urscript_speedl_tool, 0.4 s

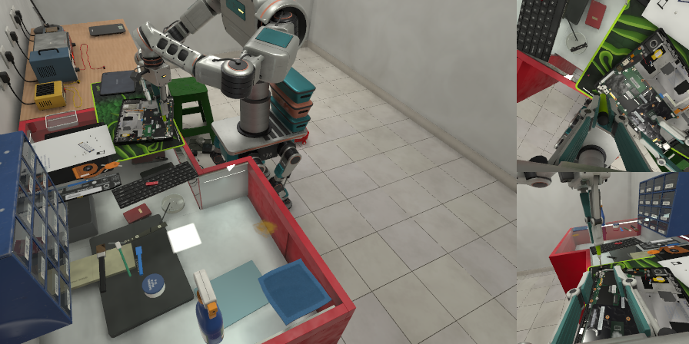R -399 684 1169, 34 26 -90, -92 -8 -38, 42. L -341 656 1045, 0 100 0, -73 0 68, 13. Camera 1595, 2 68 73, 100 -3 0

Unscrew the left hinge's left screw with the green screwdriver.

speedl(in_tool([-0.017, -0.016, 0.003, -0.03, -0.06, 0.09]), a=5) # right
rq_move(181) # right
speedl(in_tool([0.000, 0.000, 0.002, 0.00, 0.00, 0.00]), a=5) # left
rq_move(254) # left
